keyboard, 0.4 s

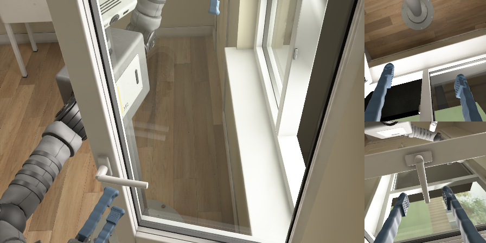R -189 786 524, 40 -7 92, -1 -100 -7, 70. L 97 635 1156, 0 100 0, 42 0 91, 124. Camera 2102, -3 71 71, 100 4 0

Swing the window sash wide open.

R> a5 s5
